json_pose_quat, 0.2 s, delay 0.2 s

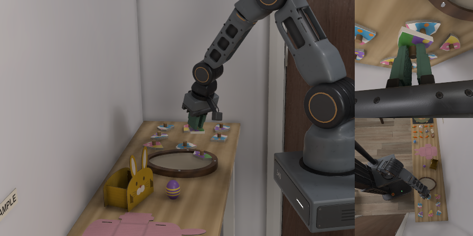R 349 -367 91, 16 -30 -94, 87 49 0, 11. Base. Camera 617 1336 690, -12 -94 -32, -99 13 -3
{"arm": {"position": [0.349, -0.367, 0.091], "rotation": [0.148, 0.496, 0.851, -0.088], "gripper": 0.011}, "base": [0.000, 0.000, 0.000]}

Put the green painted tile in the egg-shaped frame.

{"arm": {"position": [0.351, -0.314, 0.093], "rotation": [0.127, 0.634, 0.755, -0.112], "gripper": 0.000}}
